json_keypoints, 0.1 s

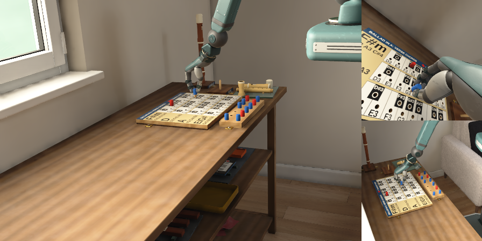R 655 -95 872, -1 0 -100, 98 -18 -1, 7, tips 15 34 124, 24 57 126, 7 55 125. Base. Camera -202 1444 1318, 49 -81 -31, -86 -50 -7
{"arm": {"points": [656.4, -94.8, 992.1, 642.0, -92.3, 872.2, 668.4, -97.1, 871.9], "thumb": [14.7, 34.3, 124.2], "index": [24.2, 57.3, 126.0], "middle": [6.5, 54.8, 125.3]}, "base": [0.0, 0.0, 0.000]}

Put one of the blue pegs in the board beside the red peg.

{"arm": {"points": [704.0, -113.0, 990.8, 694.0, -111.5, 870.8, 713.6, -115.4, 870.8], "thumb": [16.7, 46.6, 120.2], "index": [22.2, 48.0, 122.9], "middle": [6.2, 50.0, 123.0]}, "base": [-0.2, 0.0, -0.001]}
